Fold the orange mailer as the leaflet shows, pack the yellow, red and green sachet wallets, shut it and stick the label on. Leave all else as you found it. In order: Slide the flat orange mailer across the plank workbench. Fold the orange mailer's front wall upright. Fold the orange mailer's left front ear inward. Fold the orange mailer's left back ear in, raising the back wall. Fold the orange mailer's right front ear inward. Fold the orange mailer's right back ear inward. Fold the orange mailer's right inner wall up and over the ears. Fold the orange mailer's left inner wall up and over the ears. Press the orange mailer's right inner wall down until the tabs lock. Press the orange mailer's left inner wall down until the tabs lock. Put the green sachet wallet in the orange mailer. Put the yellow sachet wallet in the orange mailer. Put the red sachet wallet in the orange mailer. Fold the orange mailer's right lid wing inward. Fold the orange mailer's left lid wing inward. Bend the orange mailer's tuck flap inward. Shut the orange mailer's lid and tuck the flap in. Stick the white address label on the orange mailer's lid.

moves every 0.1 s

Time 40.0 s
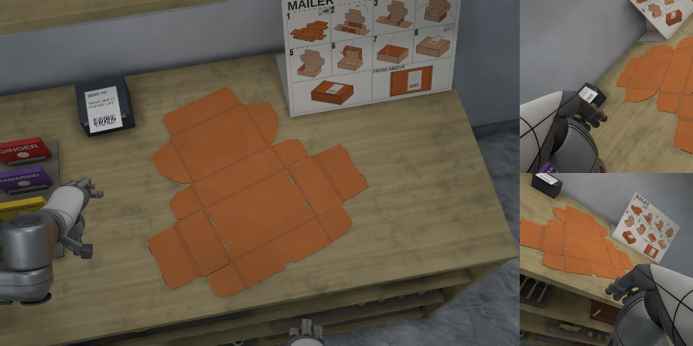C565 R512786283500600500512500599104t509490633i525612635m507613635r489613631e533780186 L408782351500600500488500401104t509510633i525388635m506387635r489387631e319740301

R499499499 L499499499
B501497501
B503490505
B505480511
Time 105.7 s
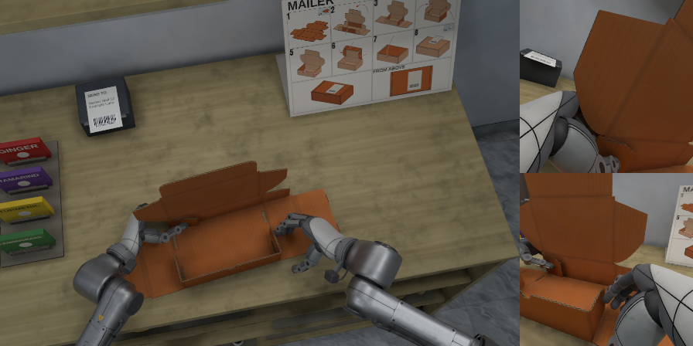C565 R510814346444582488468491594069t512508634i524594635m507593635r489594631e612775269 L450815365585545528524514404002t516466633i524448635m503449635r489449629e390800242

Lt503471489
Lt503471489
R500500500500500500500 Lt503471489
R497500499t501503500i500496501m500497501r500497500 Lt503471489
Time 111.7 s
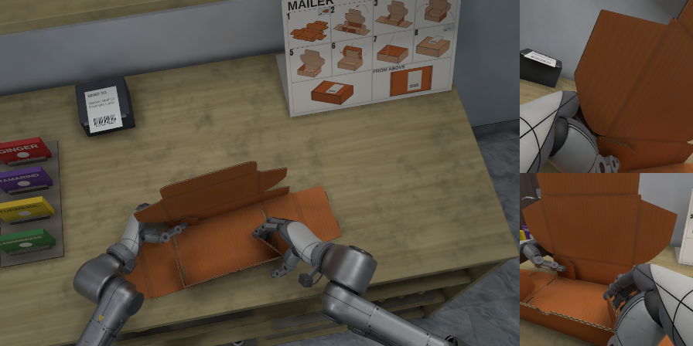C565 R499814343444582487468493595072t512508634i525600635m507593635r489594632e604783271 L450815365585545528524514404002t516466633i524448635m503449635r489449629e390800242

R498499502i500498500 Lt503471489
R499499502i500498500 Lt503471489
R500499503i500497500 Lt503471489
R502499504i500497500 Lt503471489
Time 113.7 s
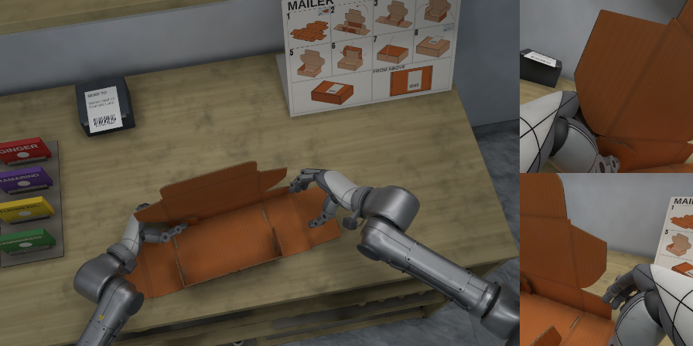C565 R518805371447584486461491592069t512508634i525593635m507593635r489594632e614758289 L450815365584545528524514404002t516466633i524448635m503449635r489449629e390800242

R489507550503496497500 Lt503471489
R488507549503496497500 Lt503471489
R485506548 Lt503471489
R482505548502499499500 Lt503471489
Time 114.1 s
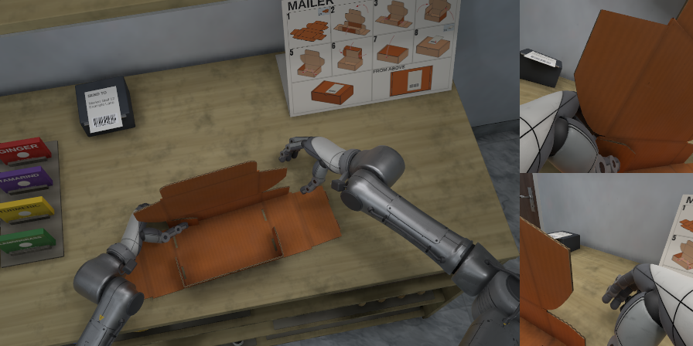C565 R514808392450586486455489589069t512508634i525593635m507593635r489594632e601757306 L450815365584545528524514404002t516466633i524448635m503449635r489449629e390800242

R484504536 Lt503471489
R491502517e483498514 Lt503471489
Re495498505 Lt503471489
R500500499 Lt503471489
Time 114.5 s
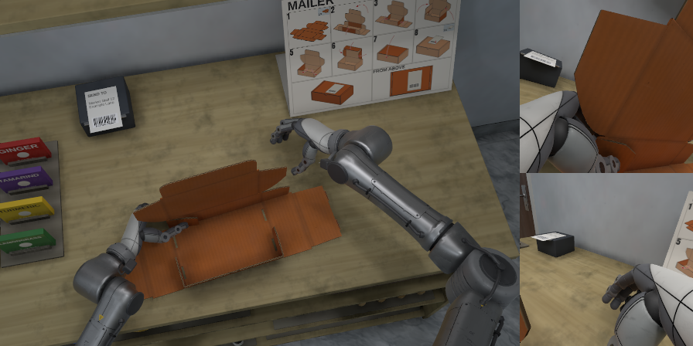C565 R510809401451586486455488589069t512508634i525593635m507593635r489594632e592756312 L450815365585545528524514404002t516466633i524448635m503449635r489449629e390800242

Lt503471489
Lt503471489
Lt503471489
R499501500 Lt503471489
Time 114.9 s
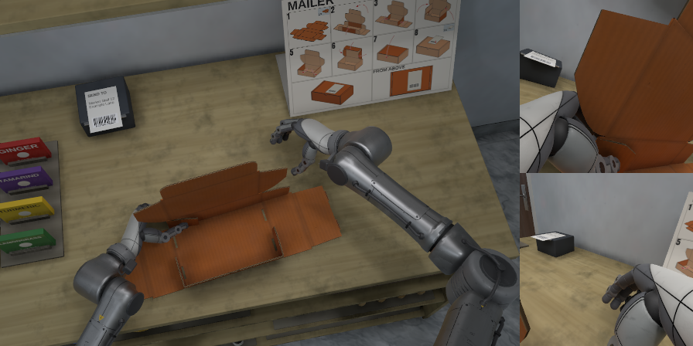C565 R510809401451586487455488589069t512508634i525593635m507593635r489594632e592756312 L450815365585545528524514404002t516466633i524448635m503449635r489449629e390800242

Lt503471489
R499500500 Lt503471489
Lt503471489
Lt503471489
R498500499 Lt503471489
R490503496 Lt503471489
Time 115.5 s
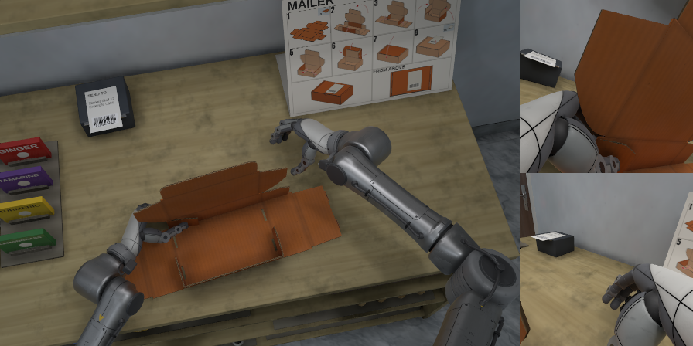C565 R509809401451586487455488589069t512508634i525593635m507593635r489594632e592756312 L450815365585545528524514404002t516466633i524448635m503449635r489449629e390800242

R482507493501499500500 Lt503471489
R478508491 Lt503471489
R479508490501499501500 Lt503471489
R492505487501499501500 Lt503471489
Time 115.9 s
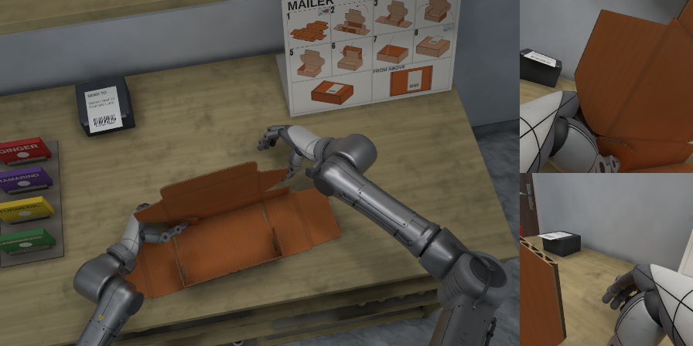C565 R501812398451586487454487588069t512508634i525593635m507593635r489594632e589760312 L450815365585545528524514404002t516466633i524448635m503449635r489449629e390800242

R505503484500499501500 Lt503471489
R511502482497499505500 Lt503471489
R509504480494498510500 Lt503471489
R504503480493498513500 Lt503471489
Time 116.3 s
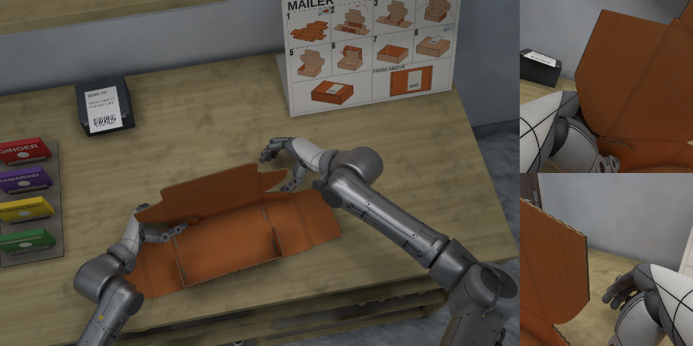C565 R504813390445582483454487588068t512509634i525593635m507593635r489594632e595761307 L450815365585545528524514404002t516466633i524448635m503449635r489449629e390800242

R500503480493498514500 Lt503471488
R497503481493498514500 Lt503471488
R494502482492498514500 Lt503471489
R490502484492498513500 Lt503471489
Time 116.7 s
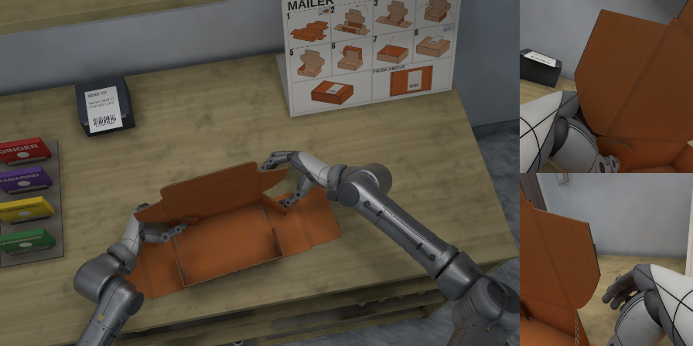C565 R502814382430567474454486588067t512510634i525593635m507593635r489594632e596766302 L450815365585545528524514404002t516466633i524448635m503449635r489449629e390800242

R488502486493498513500 Lt503471489
R486502489493497514500t500498500 Lt503471489
R485502492493498513500 Lt503471489
R489502496495499508500 Lt503472489
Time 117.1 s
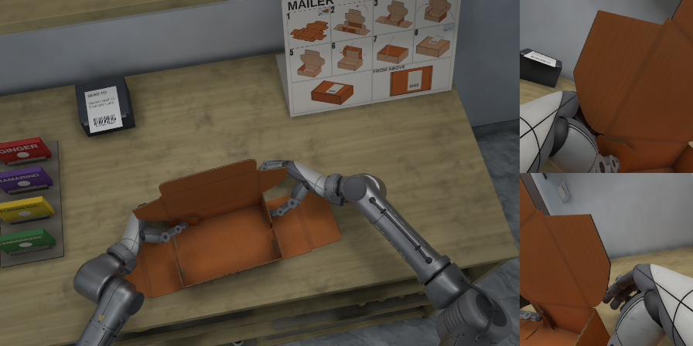C565 R497814377420549466454486588069t512508634i525593635m507593635r489594632e591775299 L450815365585545528524514404001t516466633i524447635m503449635r489449629e390800242

Lt503472489
R499500499 Lt503472489
Lt503472489
Rt500502500i500497500m500498500r500499500 Lt503472489
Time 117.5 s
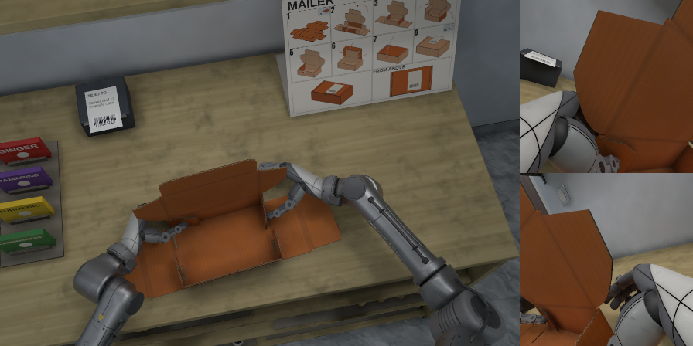C565 R495814377419547464454487588069t512508634i525593635m507593635r489594632e589776298 L450815365585545528524514404001t516466633i524447635m503449635r489449629e390800242

R495500499t501506500i500494500m500495500r500495500 Lt503472489
R491501497500501500500 Lt503472489
R490501497500502500500i500495500m500495500r500495500e500500501 Lt503472489
R491500498500503500500t501505500i500495500m500495500r500495500e501499501 Lt503472489
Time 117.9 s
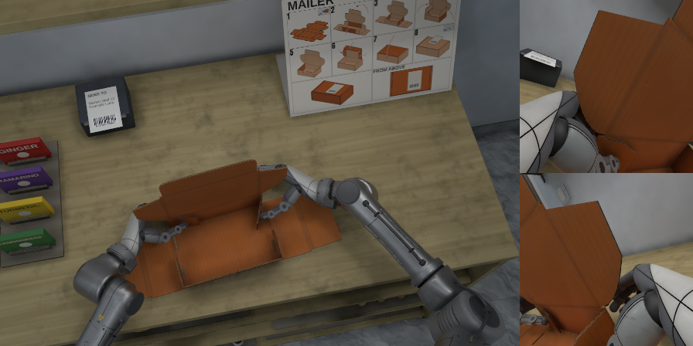C565 R492814376419547466455487588058t512512634i525587635m507587635r489588632e589776299 L450815365585545528524514404001t516466633i524447635m503449635r489449629e390800242

R492500499500503500500t500499500i500495500m500495500r500495500 Lt503472489
R492501499500503500500i500495500m500495500r500495500 Lt503472489
R493500499500503500500i500496500m500495500r500495500 Lt503472489
R495500500i500496500m500495500r500495500 Lt503472489
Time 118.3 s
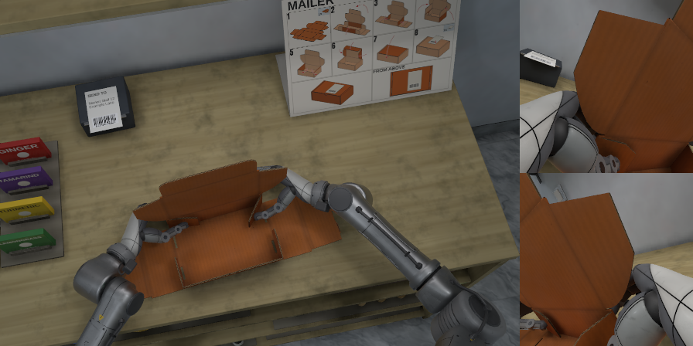C565 R490814376417547469459487590054t512511634i525581635m507581635r489582632e590776298 L450815365585545528524514404001t516466633i524447635m503449635r489449629e390800242

R496501500500502500500i500496500m500495500r500494500 Lt503472489
R496501500500502500500i500496500m500495500r500494500 Lt503472489
R497501500500502500500i500496500m500495500r500494500 Lt503472489
Ri500496500m500495500r500494500 Lt503472489
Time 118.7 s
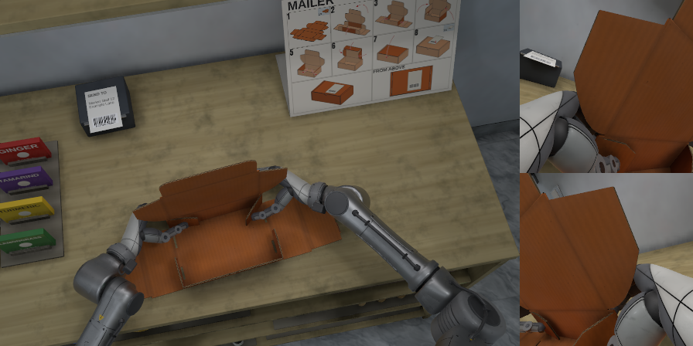C565 R488815376417547471461487591048t512510634i525575635m507574635r489574632e590776298 L450815365585545528524514404001t516466633i524447635m503449635r489449629e390800242

R499501499500501500500i500496500m500495500r500494500 Lt503472489
R499501499500501500500i500496500m500495500r500494500 Lt503472489
R499501499500502500500i500496500m500495500r500494500 Lt503472489
Ri500496500m500495500r500494500 Lt503472489
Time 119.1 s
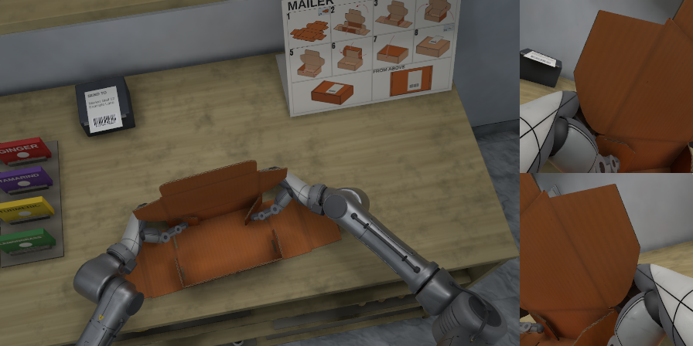C565 R488815376416547473463487592042t512511634i525570635m506568635r489567632e590776298 L450815365585545528524514404001t516466633i524447635m503449635r489449629e390800242

R499500499i500496500m500495500r500494500 Lt503472489
R499500498i500496500m500495500r500494500 Lt503472489
R500501498i500496500m500495500r500494500 Lt503472489
R500501498500501500500i500496500m500495500r500494499 Lt503472489
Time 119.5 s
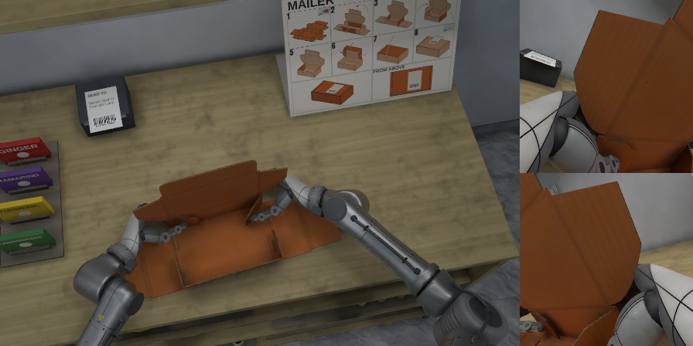C565 R488815375416547473463487592037t512511634i525566635m506562635r489560632e591776297 L450815365585545528524514404001t516466633i524447635m503449635r489449629e390800242

R499500501497501499500i500496500m500495500r500495499 Lt503472489
R498499503494501498500i500496500m500495500 Lt503472489
R498499504492501497500i500495500m500496500 Lt503472489
R498500504492501497500i500495500m500497500 Lt503472489
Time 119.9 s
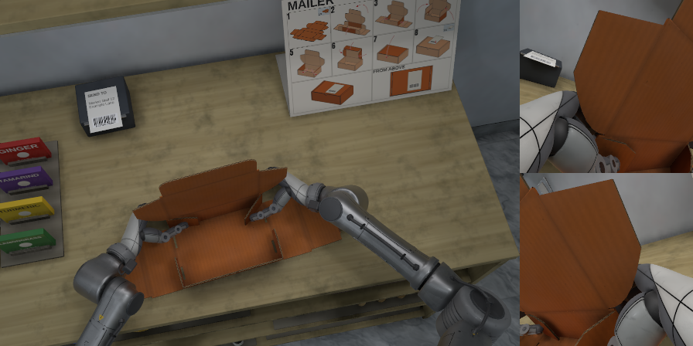C565 R488815376417547470464496593032t512510634i525560635m507556636r489555631e591773300 L450815365585545528524514404001t516466633i524447635m503449635r489449629e390800242

R498499503495501498500i500495500e500489511 Lt503472489
Rt501510501i500499500r500499500 Lt503472489
R500500500500500499500t502516500i499498499m500498499r500497500 Lt503472489
Rt502515500 Lt503472489
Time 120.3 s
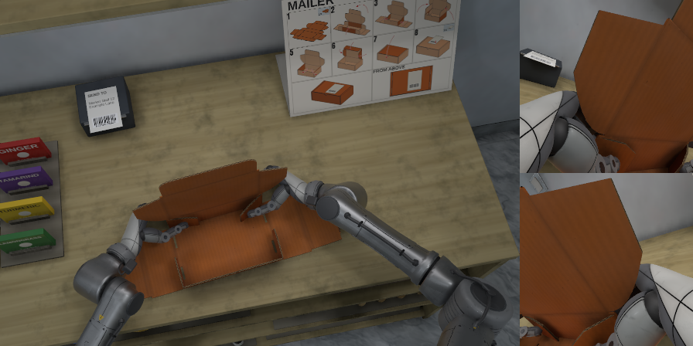C565 R487815376418547469464500593020t513519634i524556635m507554635r489553631e592770303 L450815365585545528524514404001t516466633i524447635m503449635r489449629e390800242

Rt501514499i500494499m500495499r500497500 Lt503472489
Rt501511498i500494499m500494499 Lt503472489
R500499500t501511498i499493499 Lt503472489
Rt500502500i500499500m500498499r500500499 Lt503472489
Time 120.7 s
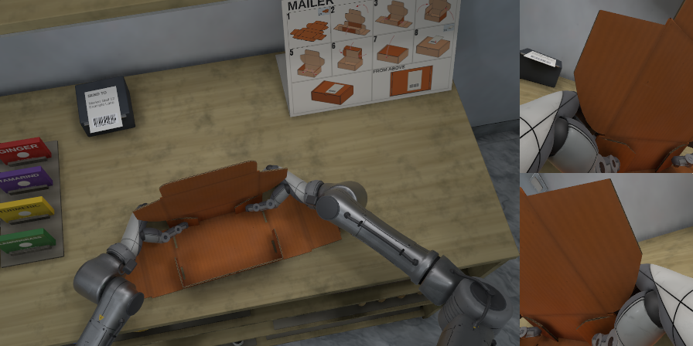C565 R487815377418547469464499593005t515530633i524552635m507551636r489552631e591770303 L450815365585545528524514404001t516466633i524447635m503449635r489449629e390800242

Rt499495501i500503500m500502499r500501500 Lt503472489
Rt499494501i500504500 Lt503472489
Rt499495500i500506501m500502500r500502500 Lt503472489
Ri501506501m500502500r500502500 Lt503472489
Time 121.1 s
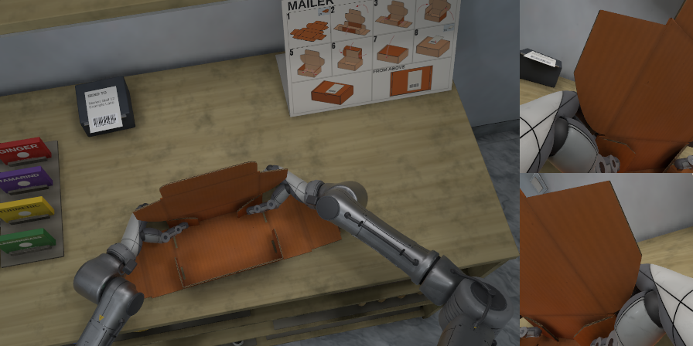C565 R488815377418547469464500593014t514523634i523552635m507553635r489553631e592770303 L450815365585545528524514404001t516466633i524447635m503449635r489449629e390800242

Rt500498500i500502499m500503501r500502500 Lt503472489
Rt499495500i501511500m500506500r500506500 Lt503472489
Rt499493500i501518499m500512500r500508499 Lt503472489
Rt499491499i501521500m500518500r500512500 Lt503472489
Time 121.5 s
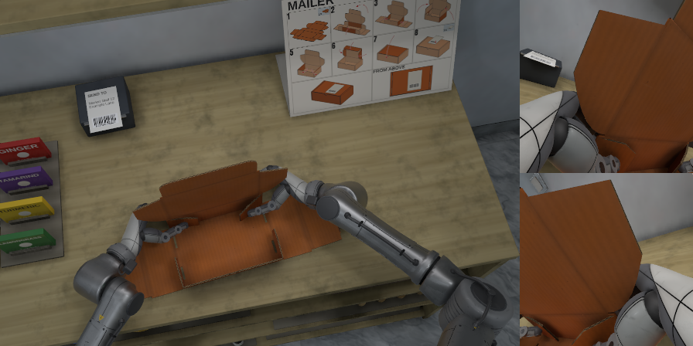C565 R487815376418547469464500593032t513516634i524566635m507563635r489560630e592770303 L450815365585545528524514404001t516466633i524447635m503449635r489449629e390800242

Rt498489499i501519501m500520501r500522501 Lt503472489
Rt498488499i500514501m499515500r500517501 Lt503472489
Rm499510500r500511500 Lt503472489
Rr500507500 Lt503472489
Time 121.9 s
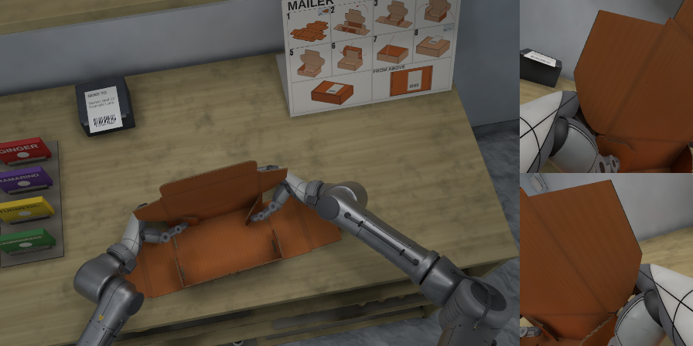C565 R487815377418547469464500593063t511504633i525583635m506582635r489580631e592770303 L450815365585545528524514404001t516466633i524447635m503449635r489449629e390800242

Lt503472489
Rt500501500 Lt503472489
Rt500503500 Lt503472489
Rt501504501 Lt503472489
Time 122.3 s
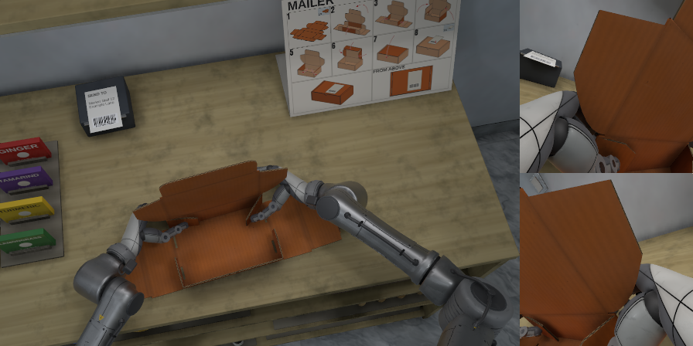C565 R487815376418547469464500593062t511504633i525583635m506583635r489584631e592770303 L450815365585545528524514404001t516466633i524447635m503449635r489449629e390800242

Rt501504501 Lt503472489
Rt501504501 Lt503472489
Rt501504501 Lt503472489
Lt503472489
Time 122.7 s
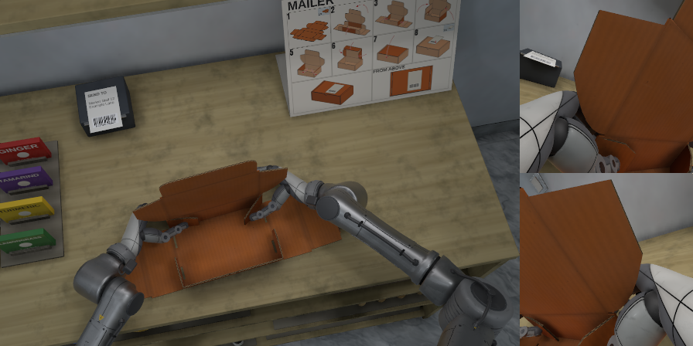C565 R487815376418547469464500593059t512508634i525583635m506583635r489584631e592770303 L450815365585545528524514404001t516466633i524447635m503449635r489449629e390800242

Rt501503500 Lt503472489
Lt503472489
Lt503472489
Rt500502500 Lt503472489
Lt503472489
Lt503472489
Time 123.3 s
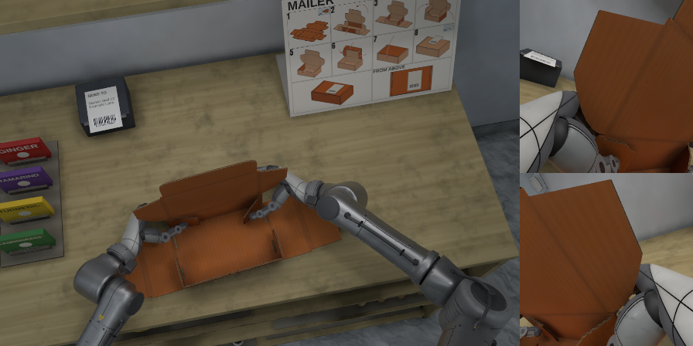C565 R487815376418547469464500593057t512510634i525583635m506583635r489584631e592770303 L450815365585545528524514404001t516466633i524447635m503449635r489449629e390800242

Lt503472489
Lt503472489
Lt503472489
Rt500501499 Lt503472489
Lt503472489
Lt503472489
Lt503472489
Rt500500501 Lt503472489
Lt503472489
Lt503472489
Lt503472489
Lt503472489
Lt503472489
Rt500500499 Lt503472489
Lt503472489
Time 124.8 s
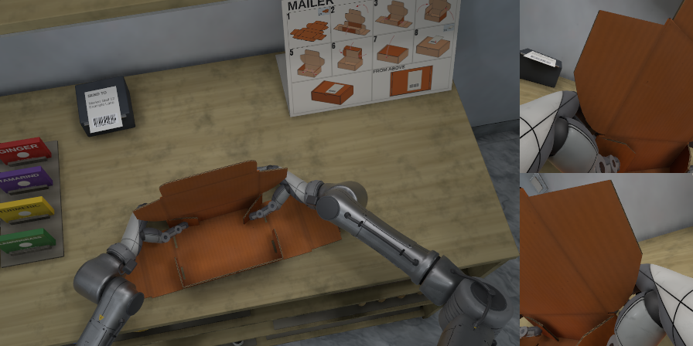C565 R487815377418547469464500593057t512509634i525583635m506583635r489584631e592770303 L450815365585545528524514404001t516466633i524447635m503449635r489449629e390800242

Rt500499500 Lt503472489
Lt503472489
Lt503472489
Lt503472489
Rt500501500 Lt503472489
Lt503472489
Lt503472489
Lt503472489
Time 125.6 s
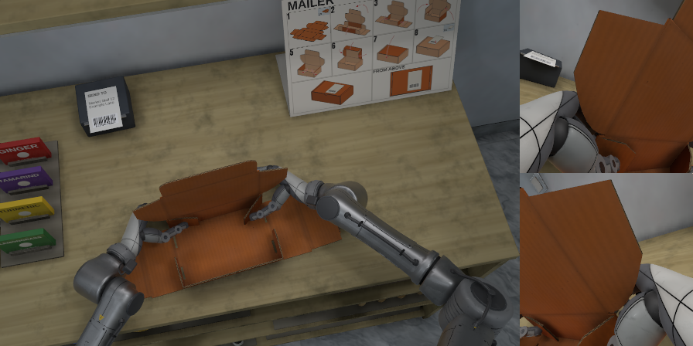C565 R487815376418547469464500593059t512508634i525583635m506583635r489584631e592770303 L450815365585545528524514404001t516466633i524447635m503449635r489449629e390800242

R500500498501500501500 Lt503472489
R501500496503500501500 Lt503472489
R502500495505500502500 Lt503472489
R503500496506499502500 Lt503472489
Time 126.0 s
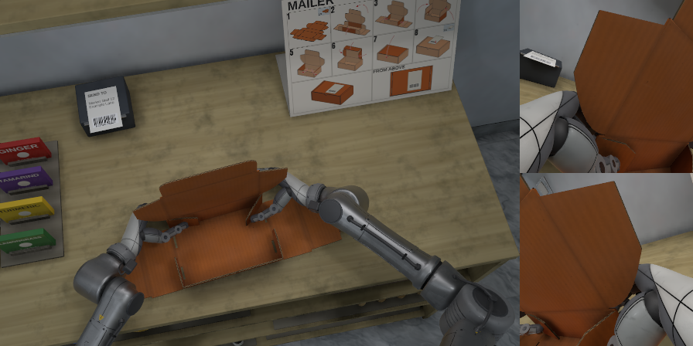C565 R488815375417547471464495593059t512508634i525583635m506583635r489584631e592771301 L450815365585545528524514404001t516466633i524447635m503449635r489449629e390800242

R503500496506498502500 Lt503472489
R503500497505497502500 Lt503472489
R504500497504496502500 Lt503472489
R505500497502496501500t500501500 Lt503472489
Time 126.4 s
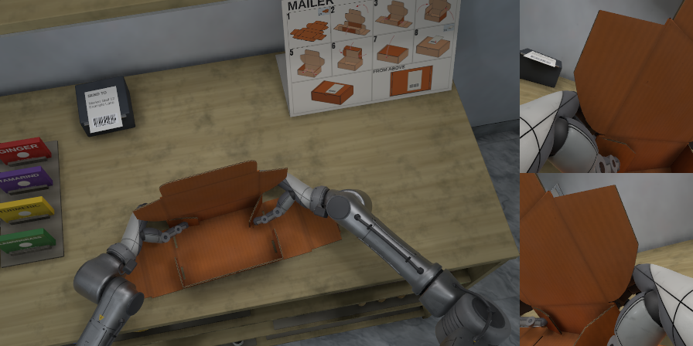C565 R490815374417547471460487591058t512509634i525583635m506583635r489584631e591775297 L450815365585545528524514404001t516466633i524447635m503449635r489449629e390800242

R506499498500497501500t500502500 Lt503472489
R506499499500497500500t500503500 Lt503472489
R508499500500497500500 Lt503472489
R510499501500496500500t500503500 Lt503472489
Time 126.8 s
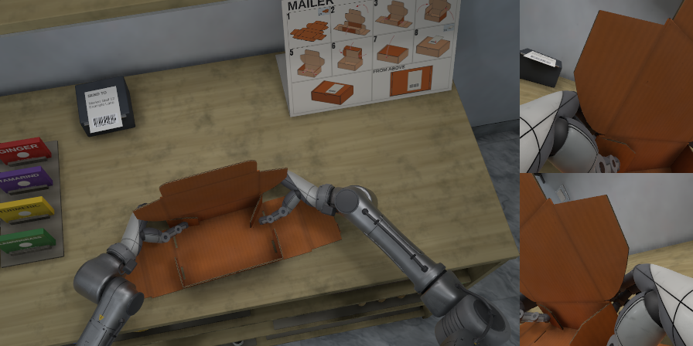C565 R493815373418547467456486589056t512511634i525583635m506583635r489584631e591776297 L450815365585545528524514404001t516466633i524447635m503449635r489449629e390800242

R513499502500497499500t500503500 Lt503472489
R514499504501498497500t501503500 Lt503472489
R515498507503500493500t500503500 Lt503472489
R514497510506501489500t500503500 Lt503472489
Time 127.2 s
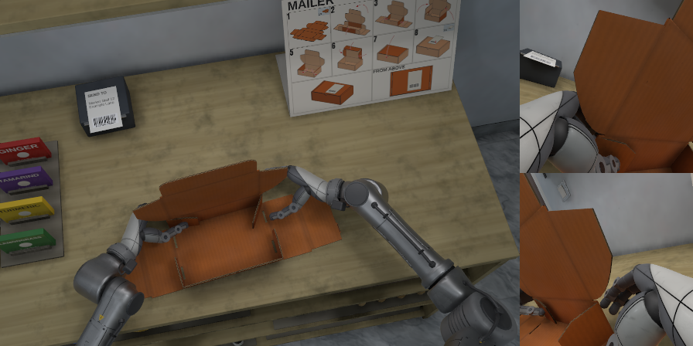C565 R499815376422553467454487588052t513515634i524583635m506583635r489584631e593774297 L450815365585545528524514404001t516466633i524447635m503449635r489449629e390800242

R517493509506501490500t501503500 Lt503472489
R524488505503501495500e517483500 Lt503472489
R529486501t500502500e518486495 Lt503472489
R531485500 Lt503472489
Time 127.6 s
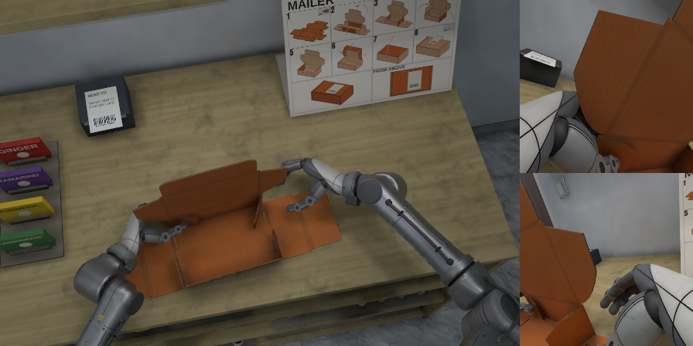C565 R508811378426560470454486588050t513517634i524583635m506583635r489584631e601766297 L450815365585545528524514404001t516466633i524447635m503449635r489449629e390800242

R524488500 Lt503472489
R511494500 Lt503472489
R502499500 Lt503472489
Lt503472489
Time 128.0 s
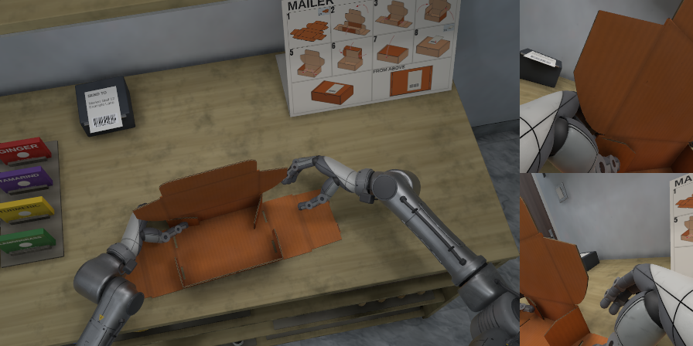C565 R515808378426560470454486588049t513518634i524583635m506583635r489584631e604765296 L450815365585545528524514404001t516466633i524447635m503449635r489449629e390800242

Lt503472489
Rt500499500i500502500 Lt503472489
Rt499493501i499509501m500491497r499494498 Lt503472489
Rt497484501i495516501m499473478r499475486 Lt503472489
Rt496477500i494523500m500466457r500463465 Lt503472489
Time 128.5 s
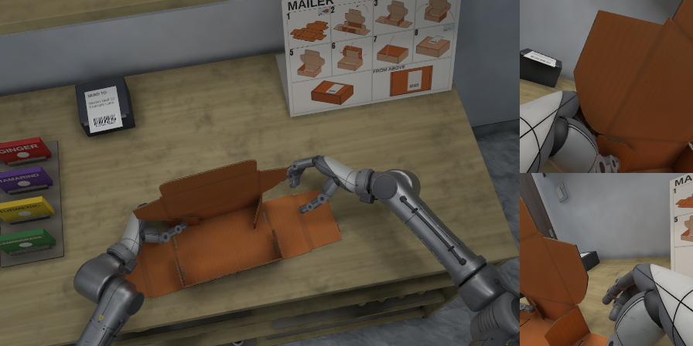C565 R515808378426560470454486588057t511506635i521597637m505562621r488566622e604765296 L450815365585545528524514404001t516466633i524447635m503449635r489449629e390800242

Rt497480498i494519498m501478457r501469449 Lt503472489
Rt498488498m501491473r502485461 Lt503472489
Rm501499488 Lt503472489
Rm500499493r500499493 Lt503472489
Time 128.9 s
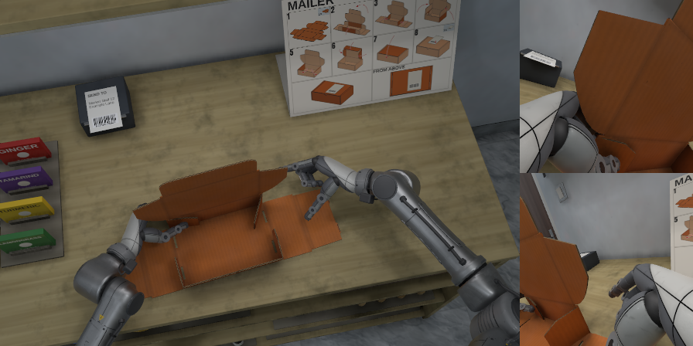C565 R515808378426560470454486588073t509490633i517612635m507547583r490542576e604765296 L450815365585545528524514404001t516466633i524447635m503449635r489449629e390800242

Ri499501500r500501495 Lt503472489
L502509498497500501500t503472489
Rr500501498 L502509499494500500500t503472489
L501509499493501499500t503472489
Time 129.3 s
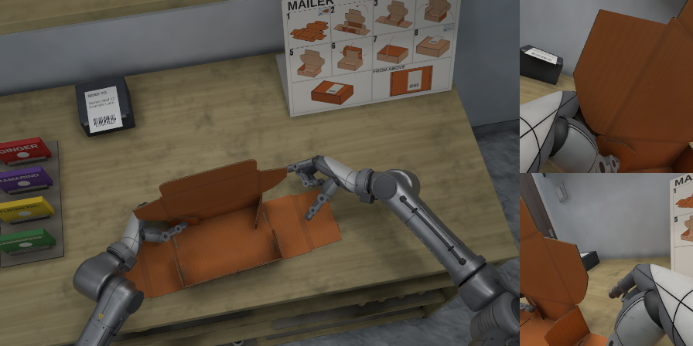C565 R515808378426560470454486588072t509490633i516610635m506547580r489543572e604765296 L450815365585546526525509404002t516466633i524447635m503449635r489449629e390800242

Lt503472489
L502509498t503472489
Lt503472489
Lt503472489
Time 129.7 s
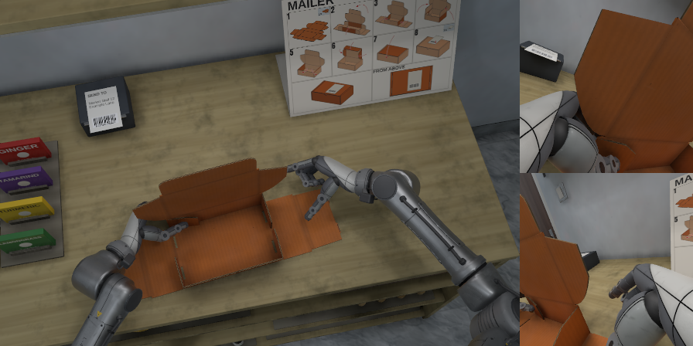C565 R515808378426560470454486588072t509490633i516610635m506547580r489543571e604765296 L450815365585546525524507403002t516466633i524447635m503448635r489449629e389799243

Lt503472489
Lt503472489
Rt500503501i500499500 Lt503472489
R502500499504496499500t501506501i500496501 Lt503472489
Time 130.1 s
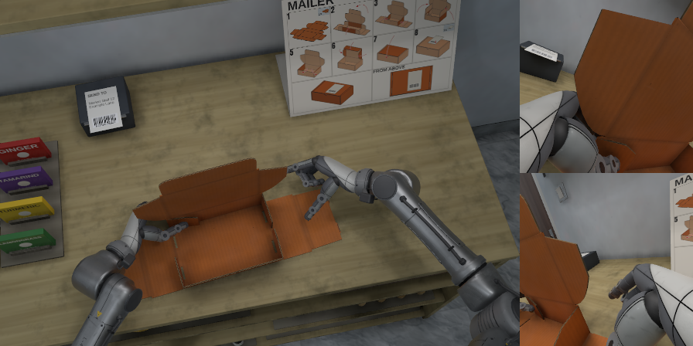C565 R515808378426560470453486587069t509491633i516607636m506547580r489543571e604765296 L450815365585546525524507403002t516466633i524447635m503448635r489449629e389799243

R506501497509490499500t501509500i500494500 Lt503472489
R508502496512487499500t502510500i500494499 Lt503472489
R509502496513486499500t502510500i500494499 Lt503472489
R508502496513486498500t502510498i500493499 Lt503472489
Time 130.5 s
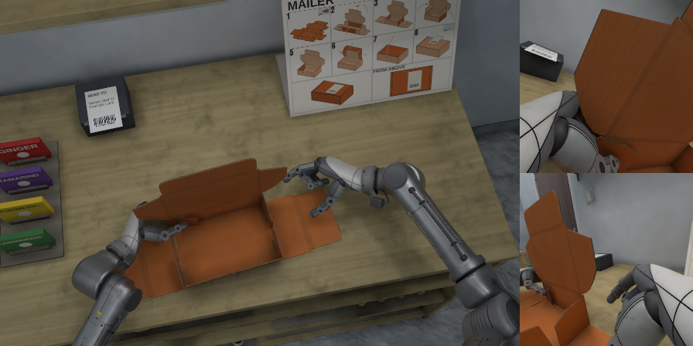C565 R518809376432566468440474576054t511503634i516599636m506547580r489543571e601767296 L450815365585546525524507403002t516466633i524447635m503448635r489449629e389800243

R508502496513486498500t502510494i500491496 Lt503472489
R508502496513485498500t503510491i500490493 Lt503472489
R508502495513485498500t503509490i500490490 Lt503472489
R509501496513486498500t501504495i500491492 Lt503472489
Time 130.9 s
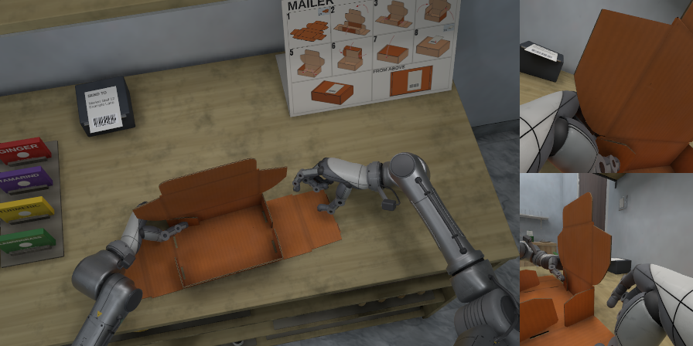C565 R522811375440574469425463555034t514516625i516586628m506547580r489543571e598768298 L450815365585546525524507403002t516466633i524448635m503448635r489449629e389800243

R509502496513486499500t501502497i500496495 Lt503472489
R508502495513486499500t500501499i500498498 Lt503472489
R508502495513486498500i500499500 Lt503472489
R508502495513486498500t500502500 Lt503472489
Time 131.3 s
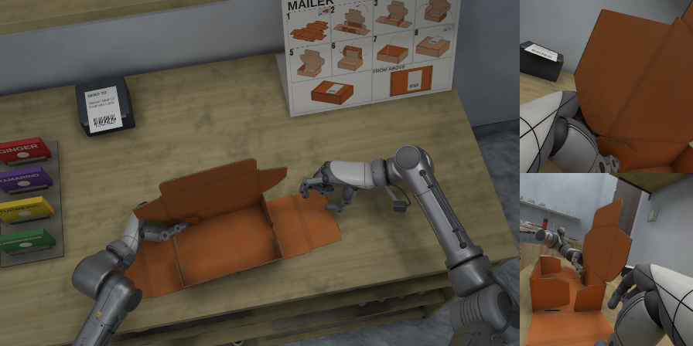C565 R527812373448582474415455528029t514519622i517581623m506547580r489543571e597768300 L450815365585546525524507403002t516466633i524447635m503448635r489449629e389800243

R509502495513485498500t500502502i501496500 Lt503472489
R508502495513485498500t500499500i500499500e497493509 Lt503472489
R509502496513486498500t500501500i500501500 Lt503472489
R509502495512486498500 Lt503472489
